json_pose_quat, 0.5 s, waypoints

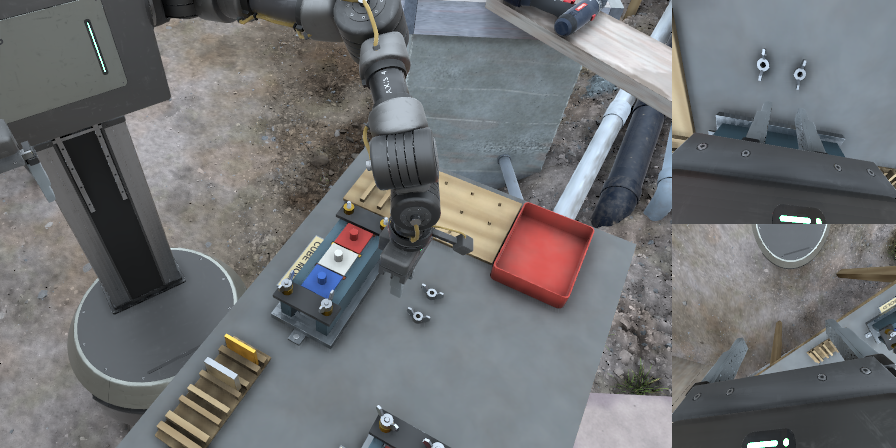R 361 -137 1138, 0 0 -100, 0 100 0, 110. L 629 371 908, 1 0 -100, 46 -89 1, 34. Base. Camera 1036 -24 1716, -54 35 -76, 53 85 1
{"right": {"position": [0.361, -0.137, 1.138], "rotation": [0.001, 0.000, -1.000, -0.001], "gripper": 0.110}, "left": {"position": [0.629, 0.371, 0.908], "rotation": [0.001, 0.971, 0.237, 0.007], "gripper": 0.034}, "base": [0.000, 0.000, 0.000]}

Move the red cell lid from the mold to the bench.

{"right": {"rotation": [0.000, 0.000, -1.000, -0.001]}, "left": {"position": [0.520, 0.354, 0.952], "rotation": [0.002, 0.971, 0.237, 0.005]}}
